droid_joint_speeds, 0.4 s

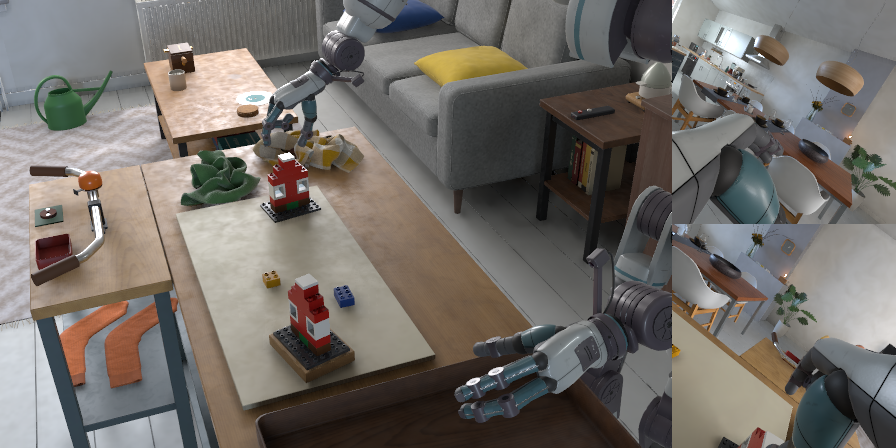R joints 24 117 -67 105 113 16 -2, 414 -791 213, 24 -11 -97, 94 -23 26, 46, tips 21 13 152, 22 104 153, 8 54 93. L joints 28 25 -17 114 12 -41 83, 761 119 287, 57 -72 -39, -82 -53 -22, 119, tips 21 14 152, 30 -130 154, 6 -130 154. Torso joints 545. Base. Camera 1413 650 1030, -53 -67 -52, -77 64 -4

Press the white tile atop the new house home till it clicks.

[0.04, 0.00, -0.42, 0.37, 0.13, 1.09, -0.38, 0.61, 0.000, 0.000, 0.000, 0.000, 0.000, 0.000, 0.000, 0.000, 0.000, -0.02, 0.00, 0.00, 0.00, -0.01, 0.00, 0.00, 0.00, 0.000, 0.000, 0.000, 0.000, 0.000, 0.000, 0.000, 0.000, 0.000, 0.004, 0.000, 0.000, 0.000]
